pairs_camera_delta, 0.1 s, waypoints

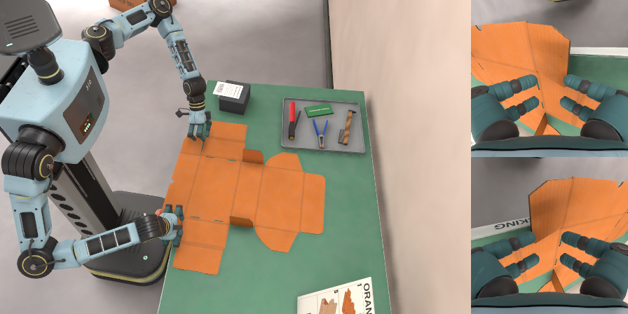R -197 233 1280, 23 13 96, 6 -99 12, 31, tips 19 -25 109, 19 23 109, -19 23 109, -19 -23 109. L -136 -65 1486, 7 90 44, 24 -44 86, 32, tips 19 25 110, 19 -23 109, -19 -23 109, -19 23 109. Base. Camera 1220, 0 -57 -82

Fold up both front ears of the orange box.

R: position x=-2 y=+19 z=+14 rotation rx=-0.1 ry=+0.1 rz=+0.4 grip=-5 thumb thumb_x=+0 thumb_y=+5 thumb_z=-2 index index_x=+0 index_y=-1 index_z=-1 middle middle_x=+0 middle_y=-1 middle_z=-1 ring ring_x=+0 ring_y=+1 ring_z=-1 | L: position x=+2 y=+6 z=+23 rotation rx=-0.1 ry=-0.2 rz=-0.3 grip=-5 thumb thumb_x=+0 thumb_y=-5 thumb_z=-2 index index_x=+0 index_y=+0 index_z=+0 middle middle_x=+0 middle_y=+0 middle_z=+0 ring ring_x=+0 ring_y=+0 ring_z=+0 | base forward=+0 left=+0 turn_left=+0.0
